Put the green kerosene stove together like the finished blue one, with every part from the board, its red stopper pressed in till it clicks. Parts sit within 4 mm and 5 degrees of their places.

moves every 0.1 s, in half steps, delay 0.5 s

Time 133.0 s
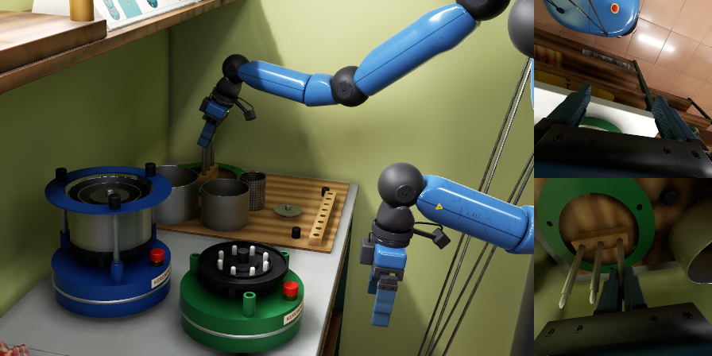C521 R464648687463593507482500402011e556593646 L558659505494600500492500400094e639618507

R523466432
R527462410
R526462398
R522464396
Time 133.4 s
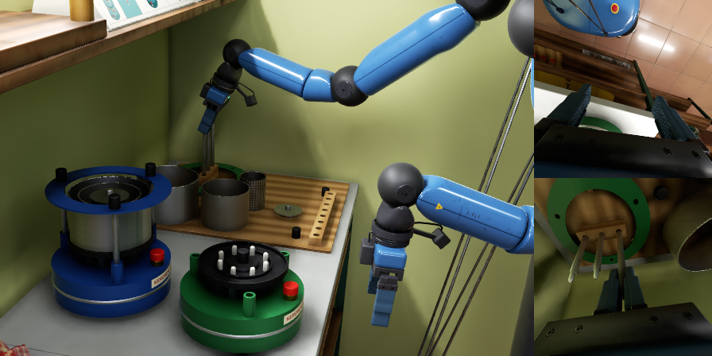C521 R465636686463593507482500402011e556594645 L558659505494600500492500400094e639618507

R518466394
R515468394
R513472393499498498500
R509472391
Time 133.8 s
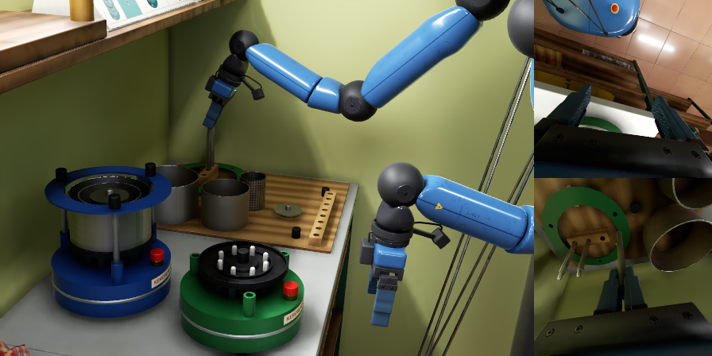C521 R470629671463593507482500402011e560600638 L558659505494600500492500400094e639618507

R505474389500496500500
R500474390
R497476392498496501500
R494478391498496501500
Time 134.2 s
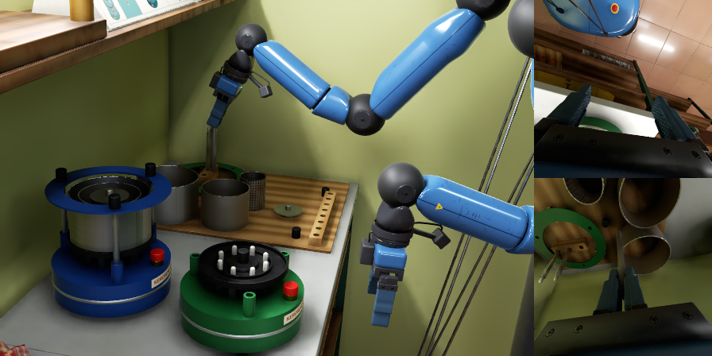C521 R474622648463593507482500402011e563605628 L558659505494600500492500400094e639618507

R492482391499494498500
R489482390499494498500
R486482390500494500500
R483486389500492500500
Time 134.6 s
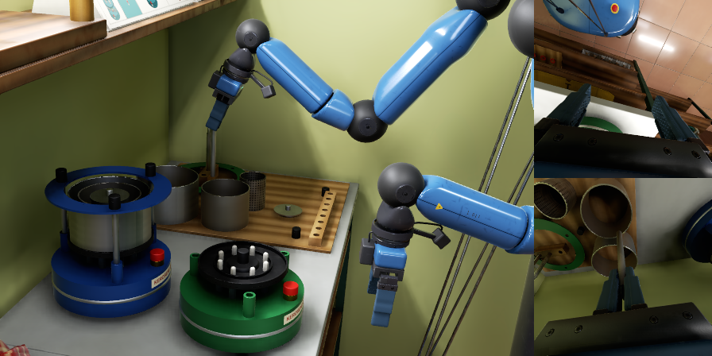C521 R475616624463593507484501401011e563606618 L558659505494600500492500400094e639618507

R482488391498490501500
R483488389498490501500
R486492390500488500500
R486494390500486500500
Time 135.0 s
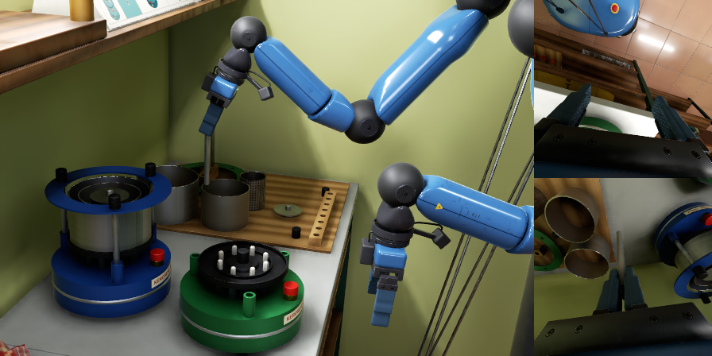C521 R473612600463593505488500401011e560604607 L558659505494600500492500400094e639618507

R490496389498484501500
R499500388498482501500
R511506391498482501500
R522514396498482501500
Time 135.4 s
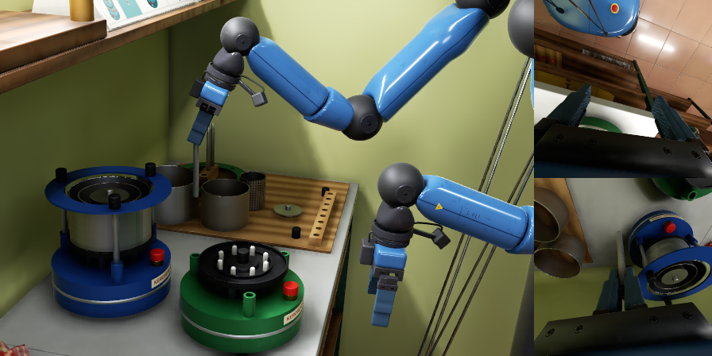C521 R469610575463593502495500400011e556598596 L558659505494600500492500400094e639618507

R529526416500484500500
R527536442500488500500
R518536470500492500500
R507528490
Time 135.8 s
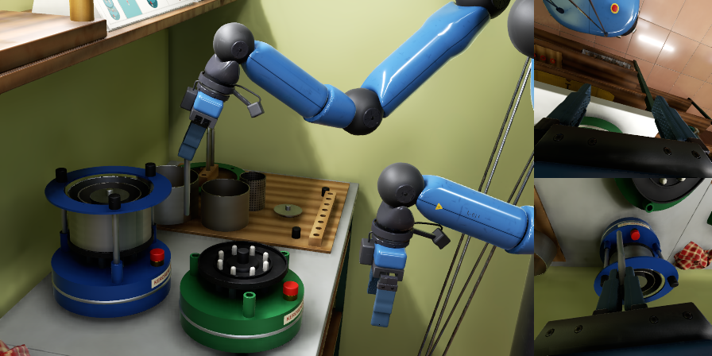C521 R468611548463593497509500400011e554591582 L558659505494600500492500400094e639618507

R502518499
hold
hold
hold
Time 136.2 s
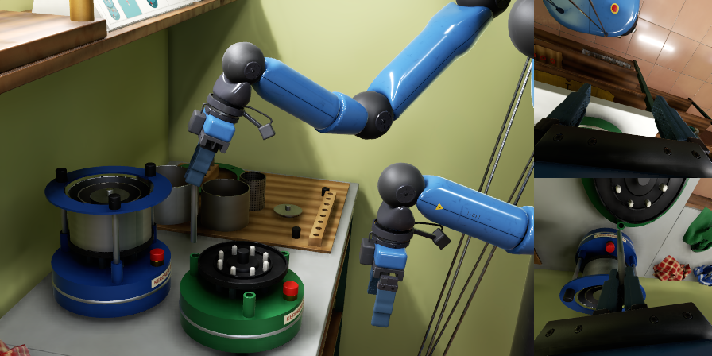C521 R473617534463593494518500402011e557592577 L558659505494600500492500400094e639618507

hold
R501498502
hold
R501498502
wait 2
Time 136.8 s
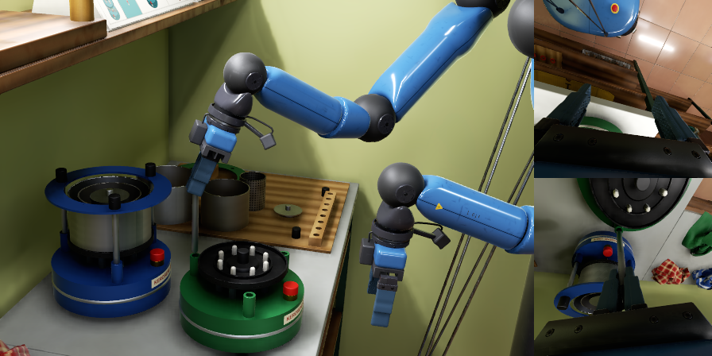C521 R474620534463593493519500402011e559593578 L558659505494600500492500400094e639618507

hold
R502500499
R502502499
R502506499
R502510499
R502510499
R500510500
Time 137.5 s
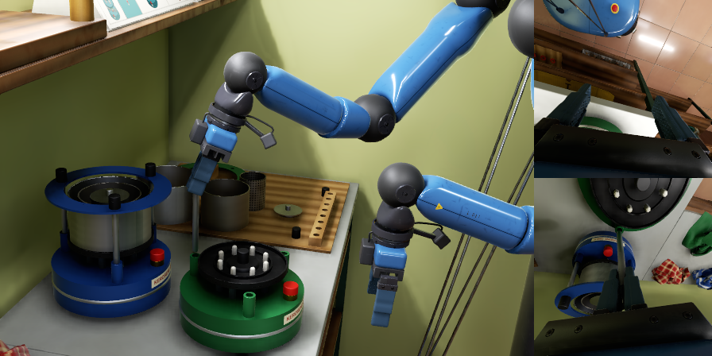C521 R474620534463593493519500402011e559593578 L558659505494600500492500400094e639618507

R500510500
R500510500
R500510500
R500510500
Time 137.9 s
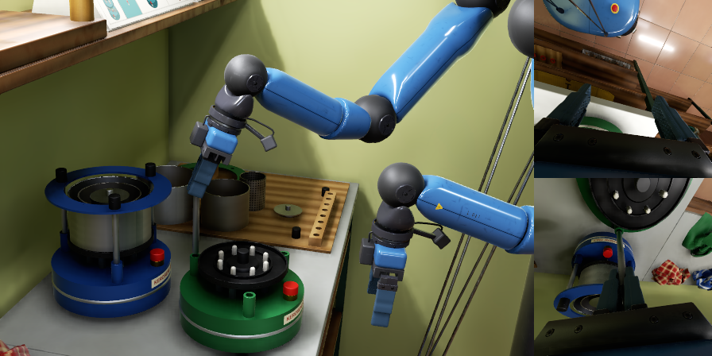C521 R474621534463593493519500402011e559594578 L558659505494600500492500400094e639618507

R501510502
R501510502
R500508500
R502508499
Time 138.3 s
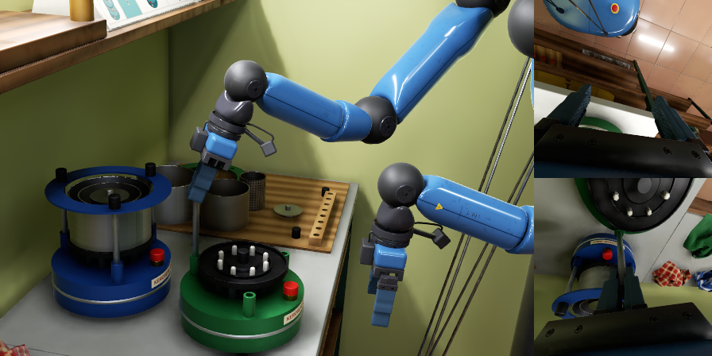C521 R474623534463593493519500402011e560594578 L558659505494600500492500400094e639618507

R502510499
R500510500
R500510500
R500508500
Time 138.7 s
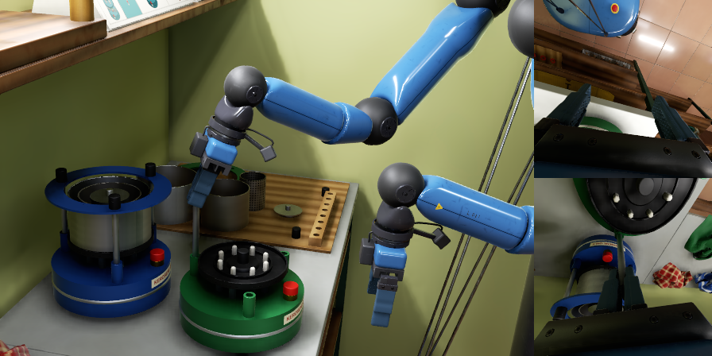C521 R474626534463593493519500402011e560595578 L558659505494600500492500400094e639618507

R500510500
R500510500
R503510500
R503510500
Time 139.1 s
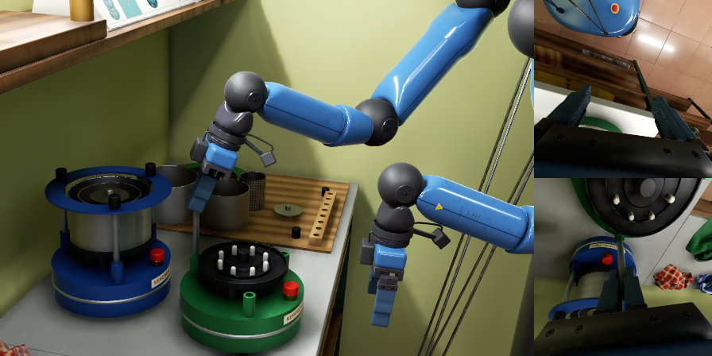C521 R474628534463593493519500402011e561596579 L558659505494600500492500400094e639618507

hold
R500502500
hold
hold
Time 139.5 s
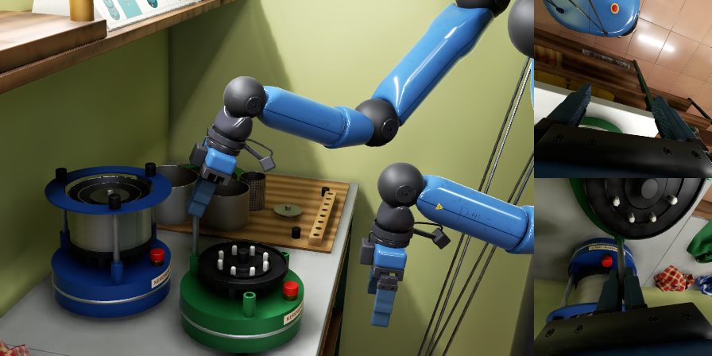C521 R474631534463593493519500402011e561596579 L558659505494600500492500400094e639618507

R500502500500500500511
hold
hold
hold
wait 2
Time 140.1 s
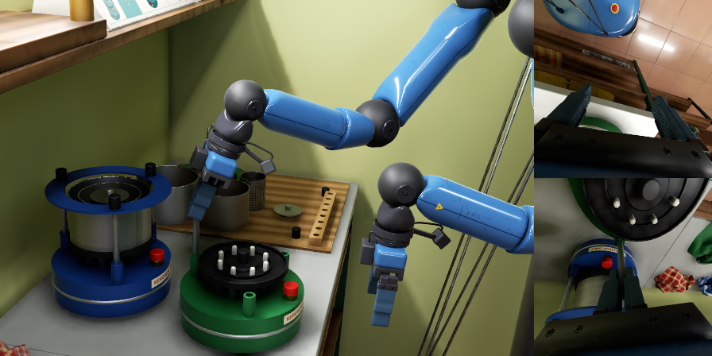C521 R474632534463593493519500402011e561596579 L558659505494600500492500400094e639618507

hold
hold
hold
hold
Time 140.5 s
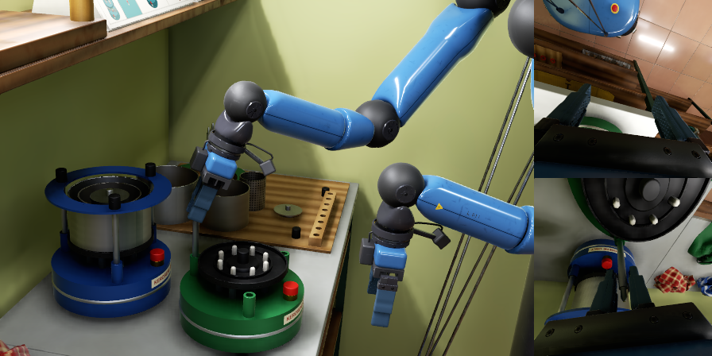C521 R474632534463593493519500402022e561596579 L558659505494600500492500400094e639618507

R500482500
R500462500
R500442500
R501432502
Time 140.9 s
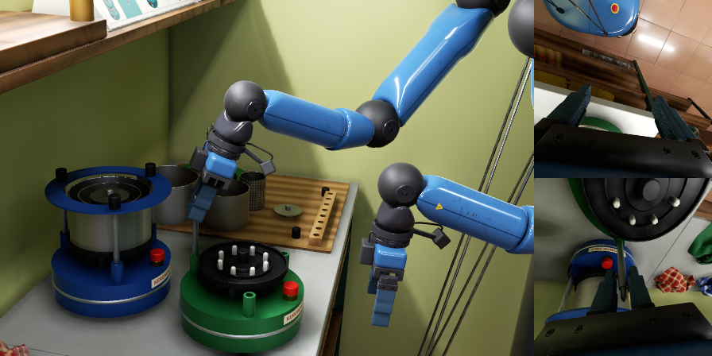C521 R474632534463593493519500402022e561596579 L558659505494600500492500400094e639618507

R499438513500502500500
R498450531498504501500
R495460562500508503500
R493470588500512503500
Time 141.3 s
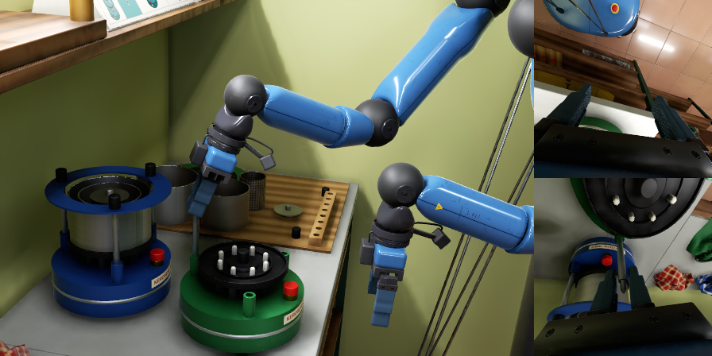C521 R474627534463593493519500402022e560595578 L558659505494600500492500400094e639618507

R494480602499514506500
R495488607499516506500
R495496607501516504500
R495500607501514504500
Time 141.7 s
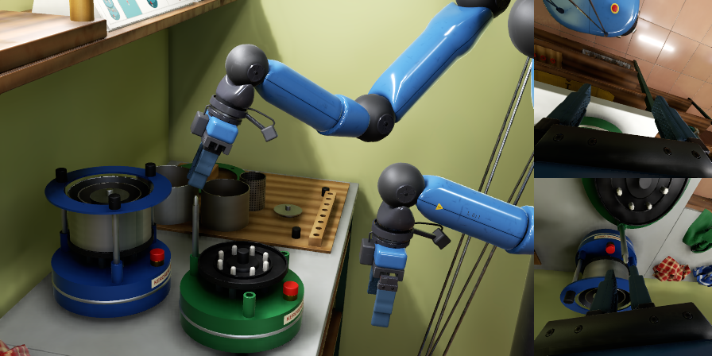C521 R474615537462592493517500402022e558593579 L558659505494600500492500400094e639618507

R495502607501514502500
R496504606501514502506
R497506607501514504500
R497508607501514504500
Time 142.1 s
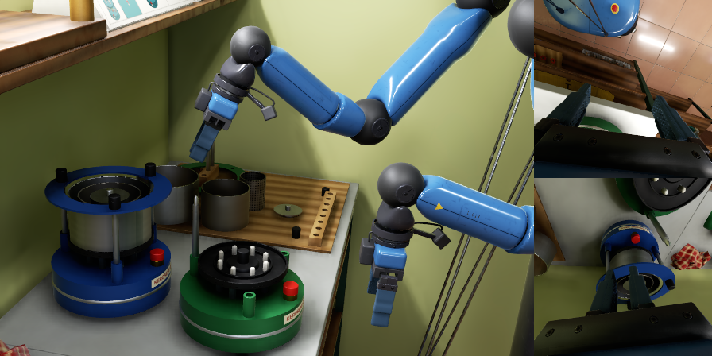C521 R472610558459591497507499400022e559598588 L558659505494600500492500400094e639618507

R497508607501514502500
R497512607501514502500
R496512606501514502500
R496512606501514502500
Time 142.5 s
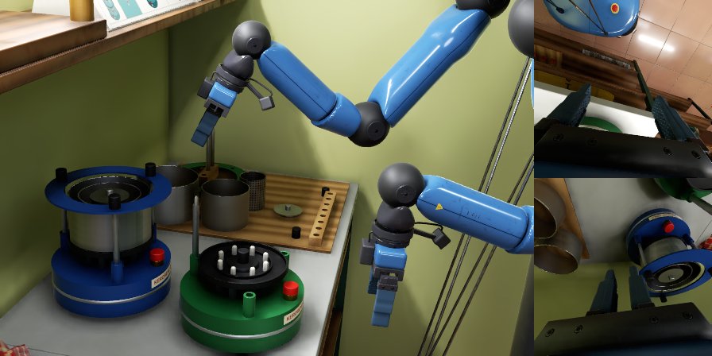C521 R471610581456590501497500400022e560603598 L558659505494600500492500400094e639618507

R496514606501514502500
R498516604501514502500
R499516606501514502500
R499516606501514502500
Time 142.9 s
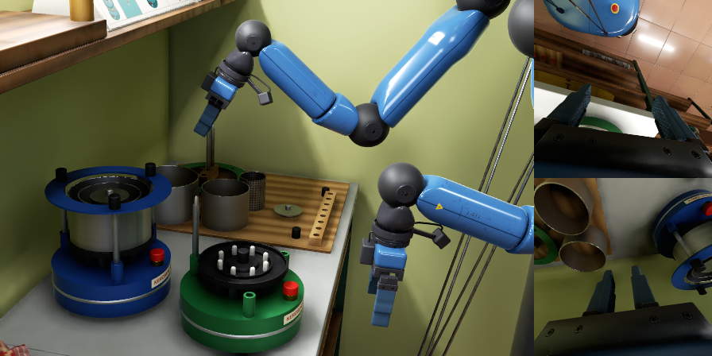C521 R470613605455589506486500401028e562606608 L558659505494600500492500400094e639618507

R496516606501514502500
R496516606501514502500
R498518604501514502500
R498520604501514502500
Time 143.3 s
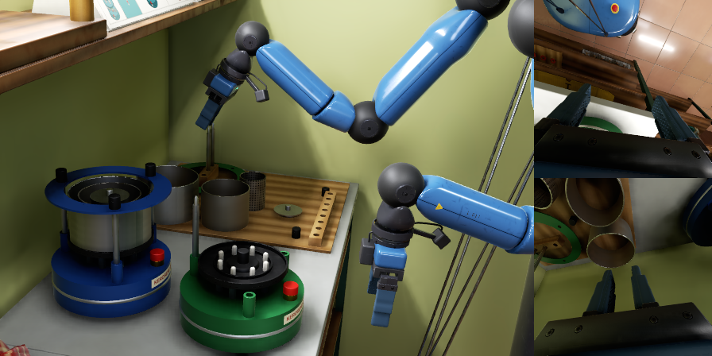C521 R469616628455588511476500403028e563607617 L558659505494600500492500400094e639618507

R495520604500516500500
R495522604500516500500
R497526603500514500500
R497528600500514500500
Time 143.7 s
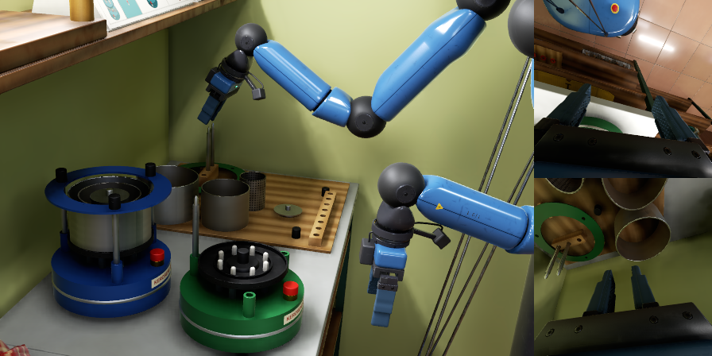C521 R469620652455588516466500406028e563606626 L558659505494600500492500400094e639618507

R495532589500514500500
R494536575502512499500
R497532548
R498524521500502500500
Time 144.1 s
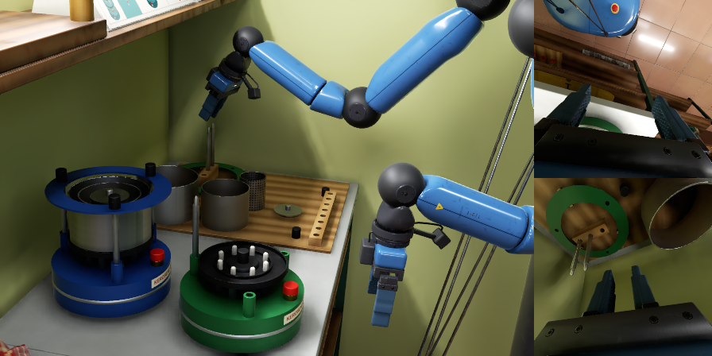C521 R468625678458588521454500411028e561601638 L558659505494600500492500400094e639618507

R501512504
R500502500
hold
hold
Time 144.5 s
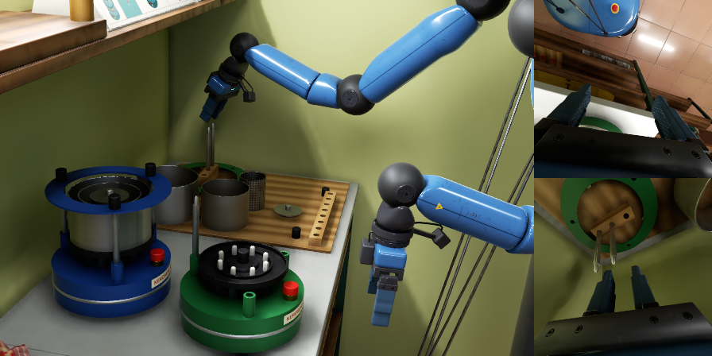C521 R467632695460588525447500415028e559597644 L558659505494600500492500400094e639618507

hold
hold
hold
R499500498
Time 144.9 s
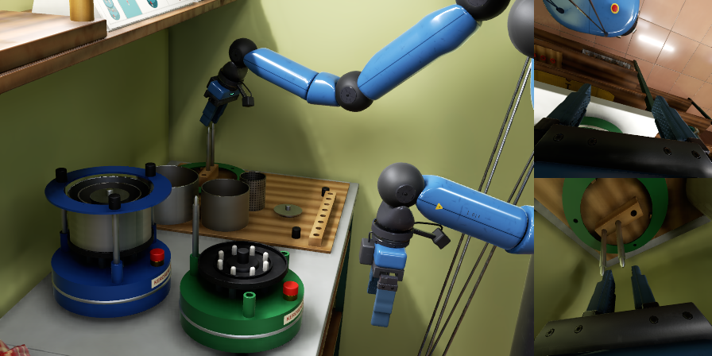C521 R467635698461588525446500416028e559596645 L558659505494600500492500400094e639618507

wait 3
R500514500
R500530500500502500500
R502544499
R499550498
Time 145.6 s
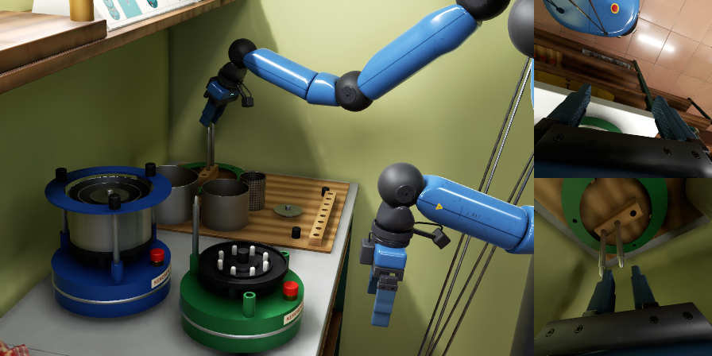C521 R466636698461588525446500416028e559596645 L558659505494600500492500400094e639618507

R500542500
R500528500
R502514499
R502504499
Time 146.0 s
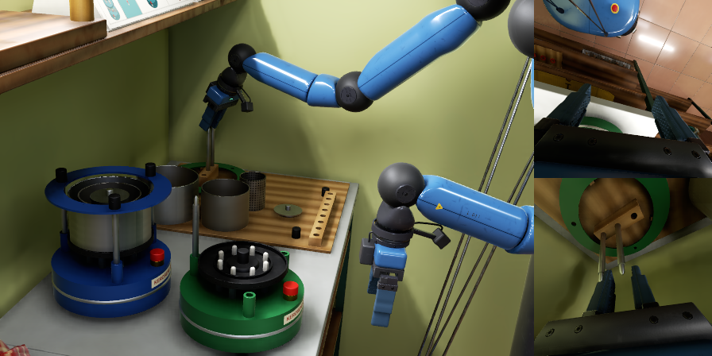C521 R466641698461588526445500416028e559596645 L558659505494600500492500400094e639618507

hold
R500498500500500500472
hold
R500500500
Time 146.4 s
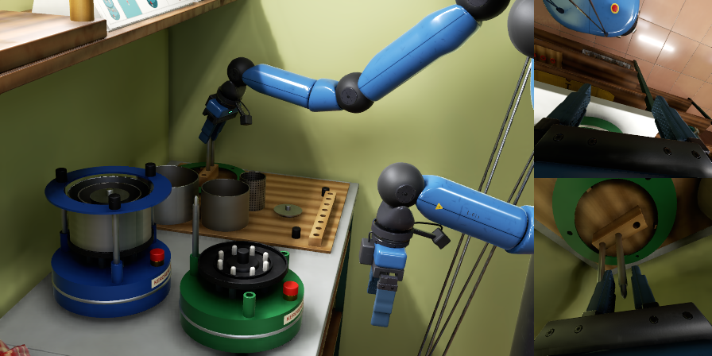C521 R466648698461588525445500416028e559597645 L558659505494600500492500400094e639618507

hold
hold
hold
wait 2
R500480500
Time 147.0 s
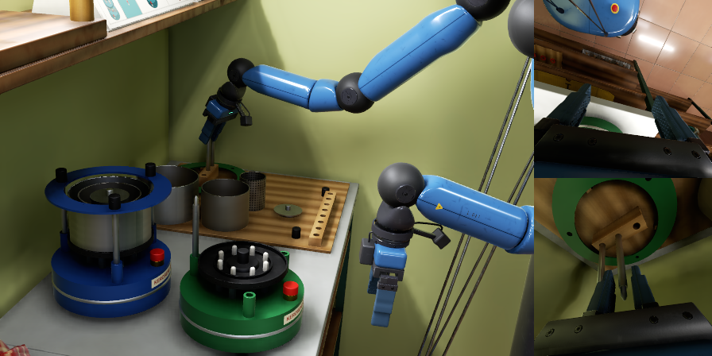C521 R466648698461588526445500416014e559597645 L558659505494600500492500400094e639618507

R500462500
R500450500
R502446496
R505452482500496500500
R507464461500492500500
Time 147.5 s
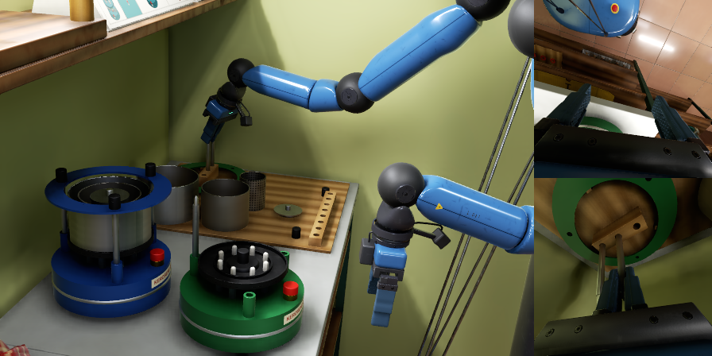C521 R466648698461588526445500416011e559597645 L558659505494600500492500400094e639618507

R512468433500488500500
R515462411500482500500
R517462400500480500500
R515464396500480500500
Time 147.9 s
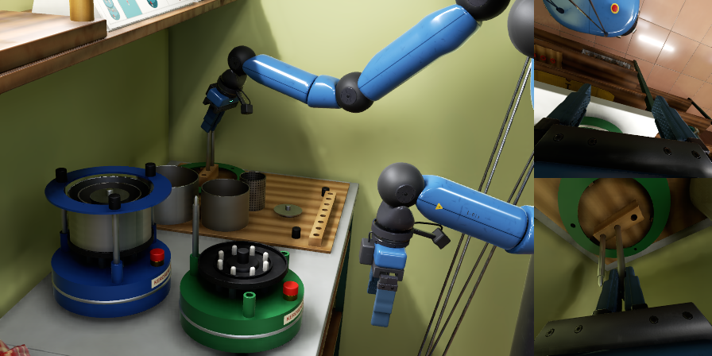C521 R466639697461588526445500416011e559596645 L558659505494600500492500400094e639618507

R517466395500480500500
R517468395500478500500
R515470396500478500500
R514470395500478500500
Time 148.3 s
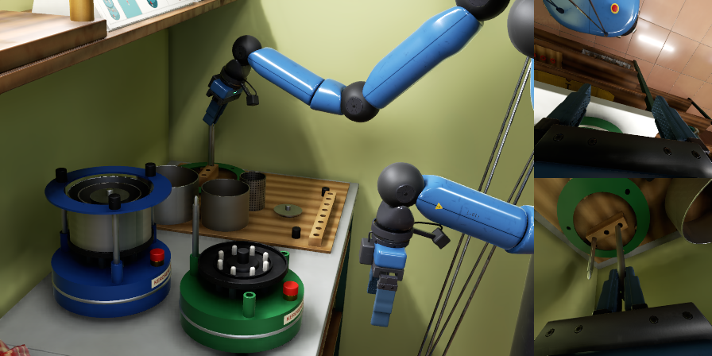C521 R469631684459588522453500412011e563602639 L558659505494600500492500400094e639618507

R514472392499478498500
R513474390499478498500
R511476391500478500500
R513476393500476500500
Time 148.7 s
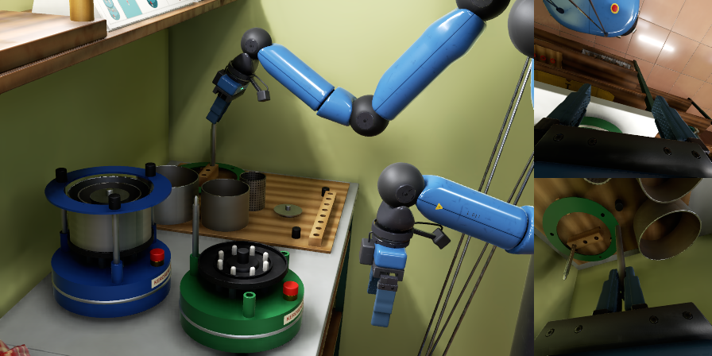C521 R473623661455588516467500406011e567607630 L558659505494600500492500400094e639618507

R513478393499476498500
R511480391499476498500
R511480391498476501500
R511482391498476501500
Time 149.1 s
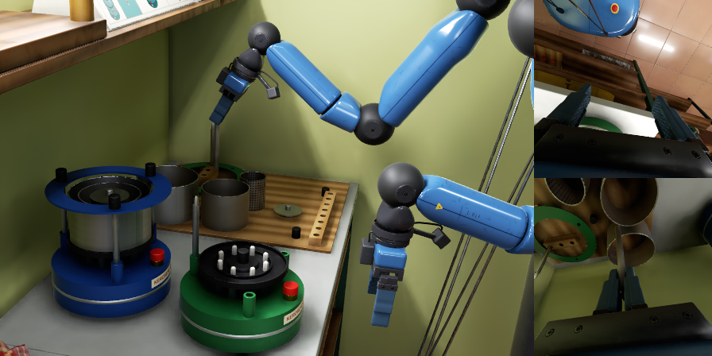C521 R476616635454588507485500401011e569610620 L558659505494600500492500400094e639618507

R511486391500476500500
R511488391500476500500
R511490391500474500500
R513490390499474498500
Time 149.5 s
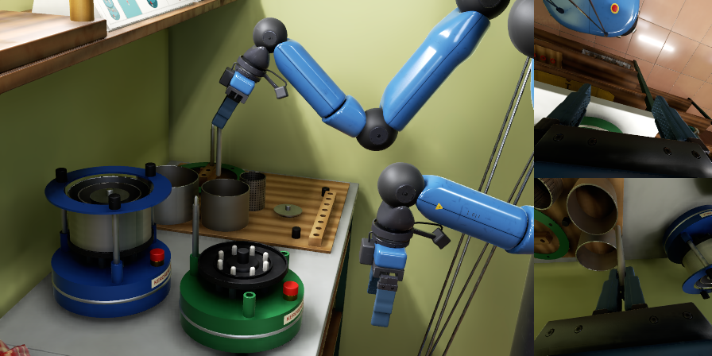C521 R479612614453588500501501400011e568610614 L558659505494600500492500400094e639618507

R513492390499474498500
R513494390498474501500
R516496391498474501500
R519496391500476500500
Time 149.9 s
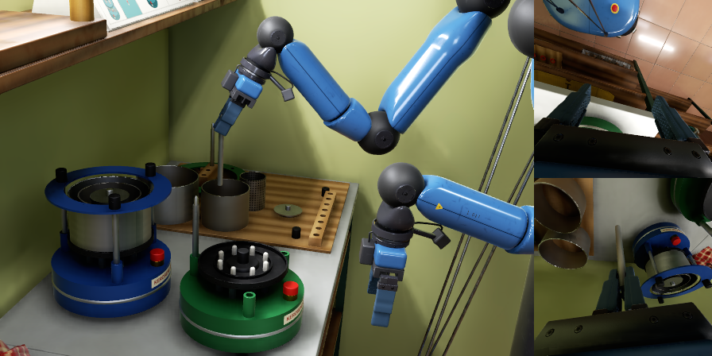C521 R481609590454588492519501402011e568609605 L558659505494600500492500400094e639618507

R521496392500476500500
R523498393498474501500
R524500392498474501500
R525502394500474500500
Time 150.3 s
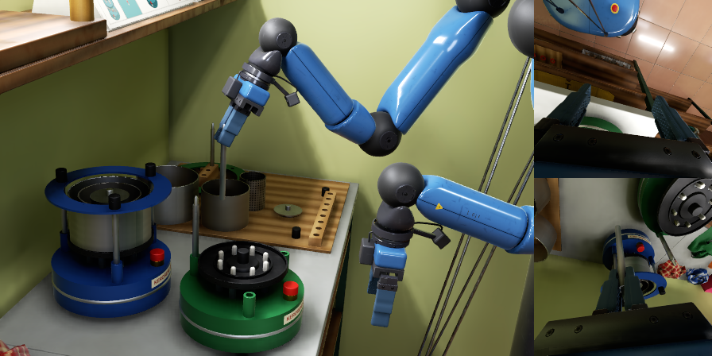C521 R484607566457588482538500407011e567607596 L558659505494600500492500400094e639618507

R528506394500476500500
R529508396499476498500
R531514398499476498500
R531520402498478501500
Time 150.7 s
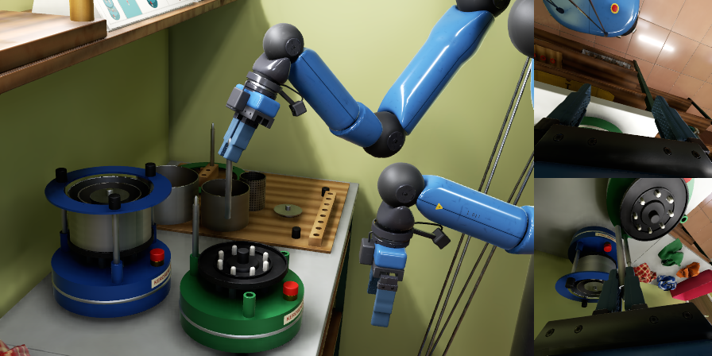C521 R489607542460588475555500416011e567605587 L558659505494600500492500400094e639618507

R527532420498482501500
R520540445500488500500
R509540471500494500500
R503532490
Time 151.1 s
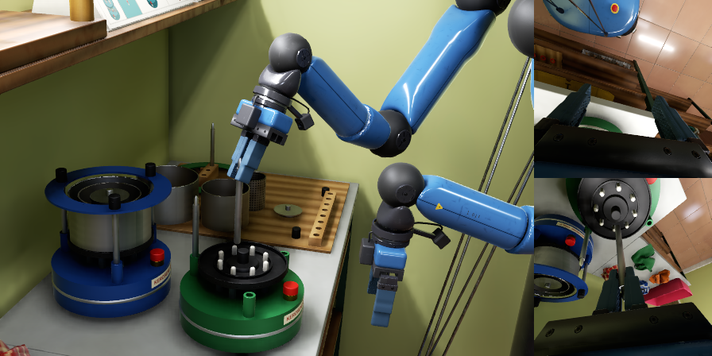C521 R495609519466589468569500428011e568601577 L558659505494600500492500400094e639618507

R500516500
R501504502
hold
hold
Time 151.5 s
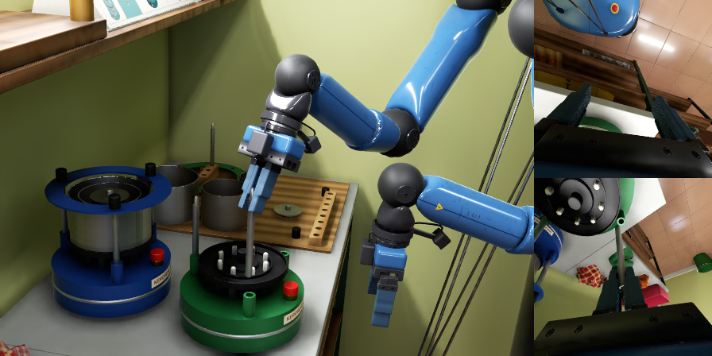C521 R500615501471589464579500438011e570599571 L558659505494600500492500400094e639618507

hold
R500500500
R500504500
R501508502
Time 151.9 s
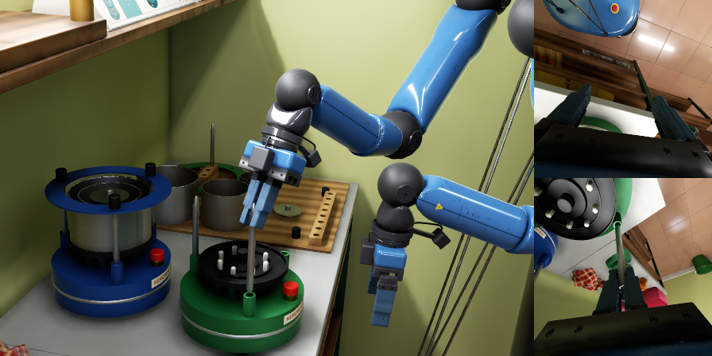C521 R501620500471588463579500439011e571600571 L558659505494600500492500400094e639618507

R501510502
R500510500
R500510500
R500510500
R500512500
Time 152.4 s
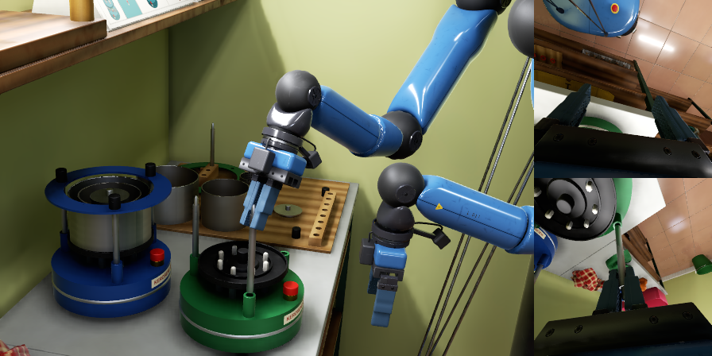C521 R501621500471588463579500439011e572600572 L558659505494600500492500400094e639618507

R501512502
R501510502
R500510500
R500510500
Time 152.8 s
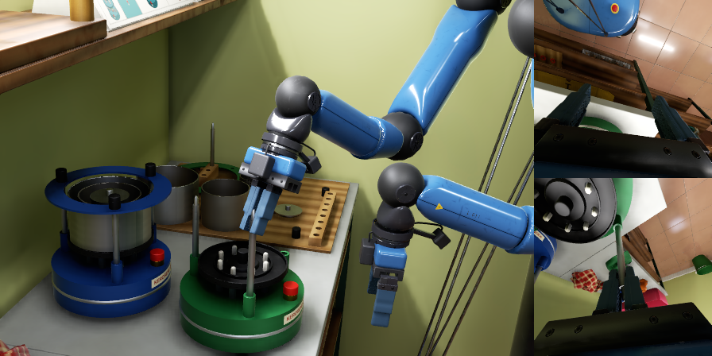C521 R501623500471588463579500439011e572600572 L558659505494600500492500400094e639618507

R500510500
R500510500
R500510500
R501510502
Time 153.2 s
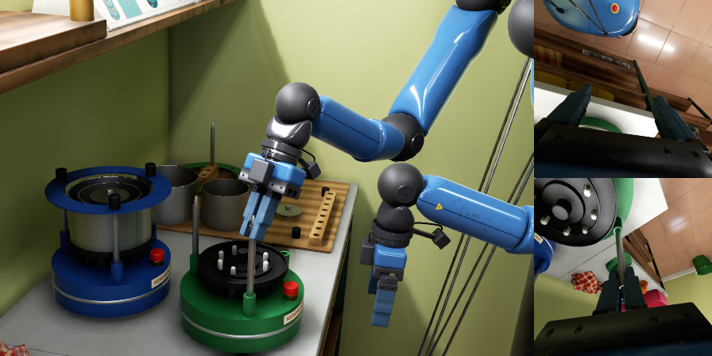C521 R501625500471588463579500439011e573601573 L558659505494600500492500400094e639618507

R501510502
R500510500
R500510500
R500510500
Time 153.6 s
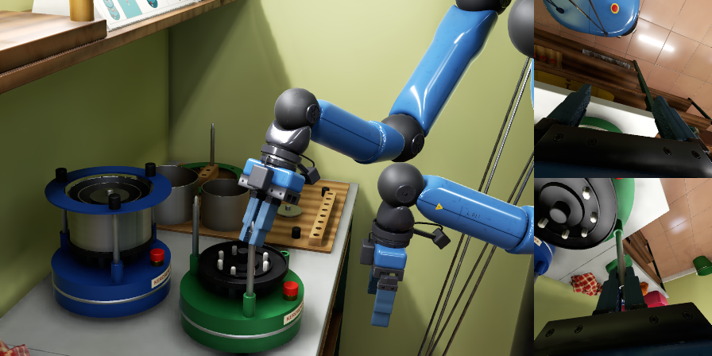C521 R501628500471588463579500439011e573602573 L558659505494600500492500400094e639618507

hold
hold
hold
hold
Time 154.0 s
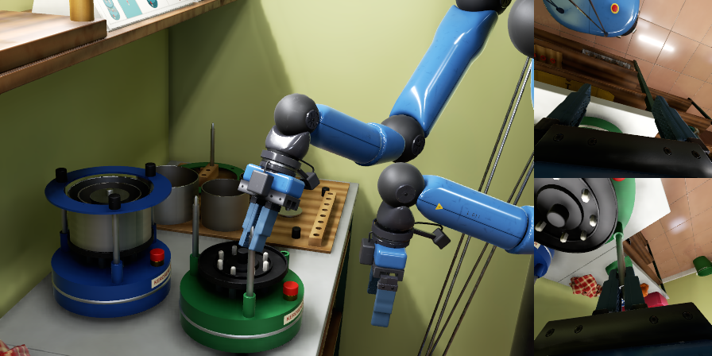C521 R501630500471588463579500439011e573602573 L558659505494600500492500400094e639618507

hold
R501500502
hold
hold
R501498502500500500511
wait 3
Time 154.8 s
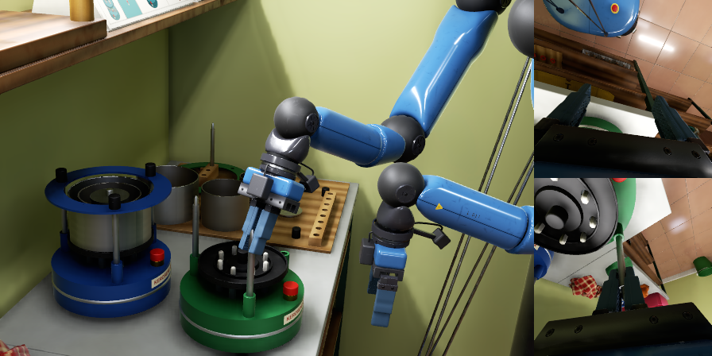C521 R501632500471588463579500439011e574603574 L558659505494600500492500400094e639618507

hold
hold
hold
hold
hold
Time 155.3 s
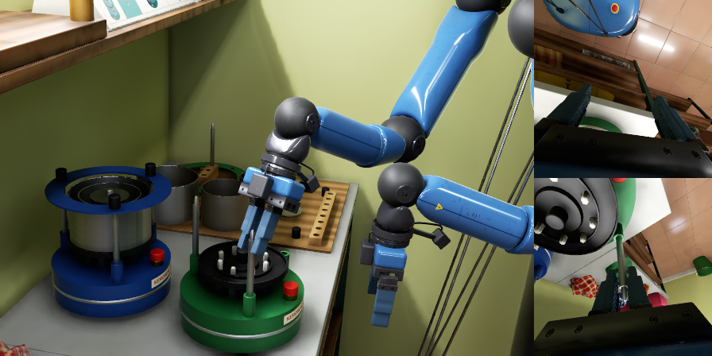C521 R501631500471588463579500439022e574603574 L558659505494600500492500400094e639618507

R500482500
R500462500
R500442500
R501434504
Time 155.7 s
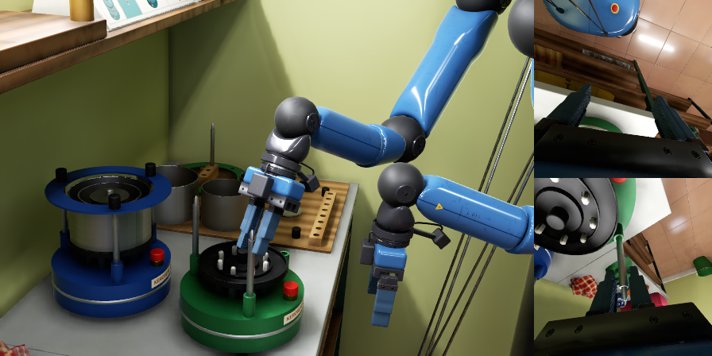C521 R501631500471588463579500439022e574603574 L558659505494600500492500400094e639618507

R497440520500502500500
R493454542500506500500
R488466572500510500500
R485478596500514500500
